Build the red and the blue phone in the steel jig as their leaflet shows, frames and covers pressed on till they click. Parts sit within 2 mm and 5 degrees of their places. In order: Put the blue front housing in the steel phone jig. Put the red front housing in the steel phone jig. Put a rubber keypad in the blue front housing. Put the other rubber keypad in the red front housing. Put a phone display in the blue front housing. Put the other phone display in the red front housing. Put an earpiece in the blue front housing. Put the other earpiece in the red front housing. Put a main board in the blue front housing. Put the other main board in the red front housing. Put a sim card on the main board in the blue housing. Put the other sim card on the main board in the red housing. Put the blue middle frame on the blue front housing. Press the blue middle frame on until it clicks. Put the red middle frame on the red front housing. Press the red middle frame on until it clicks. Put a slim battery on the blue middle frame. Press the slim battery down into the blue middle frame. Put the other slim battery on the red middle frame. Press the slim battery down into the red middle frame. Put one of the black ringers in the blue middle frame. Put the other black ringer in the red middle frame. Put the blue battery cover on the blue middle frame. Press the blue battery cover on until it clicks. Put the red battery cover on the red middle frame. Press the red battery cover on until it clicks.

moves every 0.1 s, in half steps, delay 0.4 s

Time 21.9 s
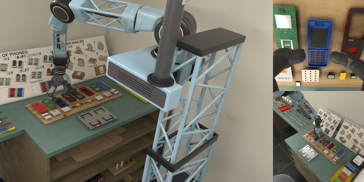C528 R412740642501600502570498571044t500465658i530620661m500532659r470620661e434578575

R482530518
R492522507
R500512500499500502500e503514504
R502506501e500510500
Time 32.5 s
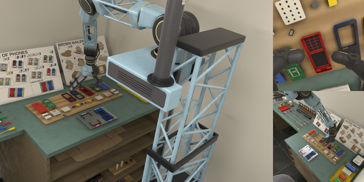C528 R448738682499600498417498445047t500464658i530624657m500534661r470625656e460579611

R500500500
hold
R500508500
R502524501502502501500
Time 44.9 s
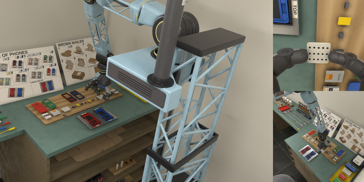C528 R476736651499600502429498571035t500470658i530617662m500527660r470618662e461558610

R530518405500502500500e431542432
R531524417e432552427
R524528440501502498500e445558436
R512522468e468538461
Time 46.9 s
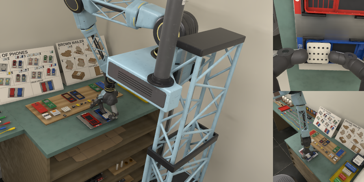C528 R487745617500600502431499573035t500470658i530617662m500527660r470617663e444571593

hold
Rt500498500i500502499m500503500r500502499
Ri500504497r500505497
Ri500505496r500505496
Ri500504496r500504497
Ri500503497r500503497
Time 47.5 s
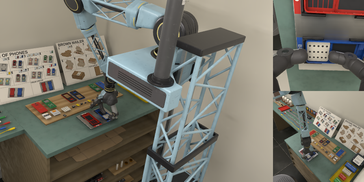C528 R487745617500600502431499573038t500468658i530620661m500530660r470620661e444571593

Ri500502498r500502498
Ri500502499
hold
hold
R500488500m500501500r500503497
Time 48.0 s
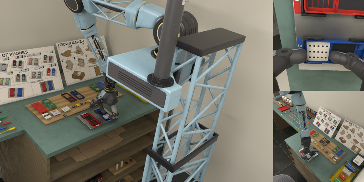C528 R487745617500600502431499573039t500467658i530623658m500530660r470624658e444571593

R498476499
R481466502
R462462503500498500500r500503497
R431464508
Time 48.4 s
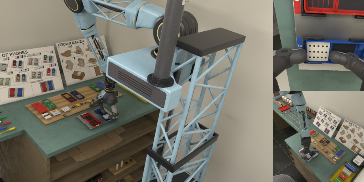C528 R487745617500600502431499573040t500467658i530625657m500530660r470620661e444570592

R411470511499498502500r500503497e517440511
R399478514r500507494e525444522
R402484513e536454536
R421492509500498500500e536468539
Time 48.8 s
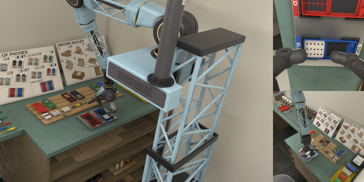C528 R482738617500600502431498572040t500467658i530625657m500531660r470618662e444561591

R445496508r500503497e535482538
R457500505e537492541
R457500505e551492555
R454500506501500503500e574500576
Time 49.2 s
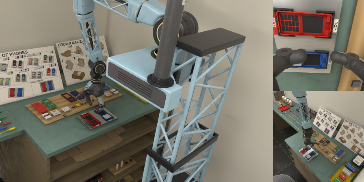C528 R461734619499600502430498572041t500467658i530625657m500531660r470623659e450551597

R445500510e583506580
R437502509499498502500e567518563
R431506508e545526543
R418512508e528538530
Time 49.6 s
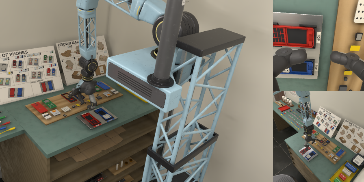C528 R452734620500600503430498571041t500467658i530625657m500531660r470624657e461550609

R410520510501500503500e514552521
R423526510e504552511
R445526506
R473516504501498503500
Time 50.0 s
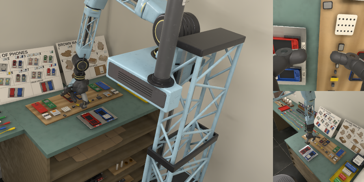C528 R439734622499600502429498570041t500467658i530625657m500531660r470625657e472555619

hold
R502500501
hold
R500502500
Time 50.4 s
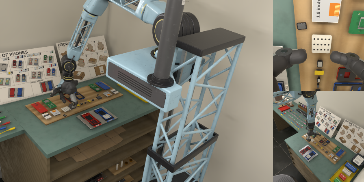C528 R424739624499600502429497570041t500467658i530625657m500531660r470625657e473565621

R502512501
R503520499
R503516499
R500506500502500501500
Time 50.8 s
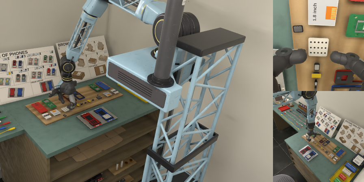C528 R424740624498600503429496570041t500467658i530625657m500531660r470625657e473564621

R500506500
R500510500
R500514500
R499514502
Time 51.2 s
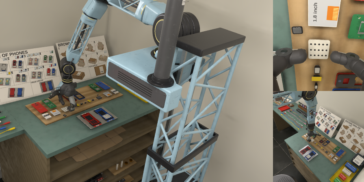C528 R425743624498600503429496570041t500467658i530625657m500531660r470625657e472567621

R500510500
R500506500
hold
R500502500
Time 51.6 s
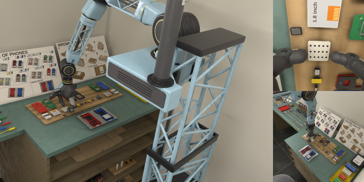C528 R424745624497600503429496570041t500467658i530625657m500531660r470625657e471569620

hold
hold
Rt500502500m500498500
Rt500505500m500495500
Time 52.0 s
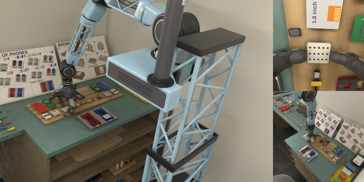C528 R424746624497600504429496570041t500467658i530625657m500531660r470625657e471570620

Rt500505500
Rt500504500m500495500
Rt500499500m500499500
Ri500498502m500498499r500497503
Rt500499499i500497502r500495504
Rt500501499i500497503m500498499r500495504
Rr500497502
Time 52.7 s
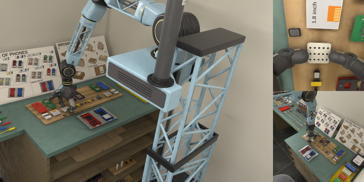C528 R424746624497600504429495570034t500470658i530625657m500528661r470625657e471570620

Ri500496503r500498502
Rt500501500i500498502
hold
Ri500499501
Ri500500499r500500499
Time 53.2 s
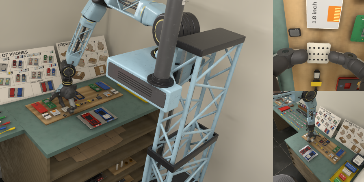C528 R424746624497600504429496570034t500470658i530622660m500527660r470619661e471570620

R500488500
R503474499i500500499r500499500
R518462491500502500500i500499501e495456493
R534460481e486446484
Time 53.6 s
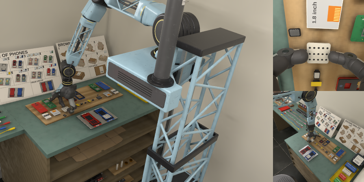C528 R424746624497600504429496570034t500470658i530619662m500527660r470618663e471570620

R554466469e468438466
R568474463e450440448
R562484466499502497500e450458448
R541492476e464478461
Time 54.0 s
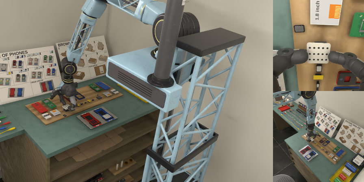C528 R428740622497600504429495570034t500470658i530619662m500527660r470617662e470562619

R531500482e512496511
R528500485e567508563
R528498489e585510576
R525496490e560508550
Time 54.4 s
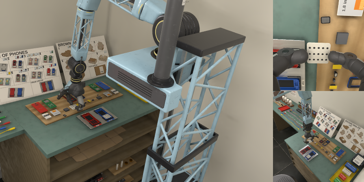C528 R439736616497600504430496571034t500470658i530618662m500527660r470617662e459552608

R521498486
R522500482
R549502473500502500500
R578504461
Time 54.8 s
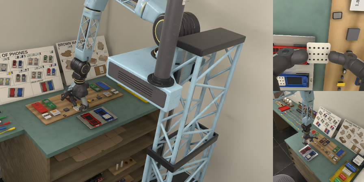C528 R445735614498600504430496571034t500470658i530618663m500527660r470617662e472554619

R589512453
R587520452500502500500
R567526460
R548526473
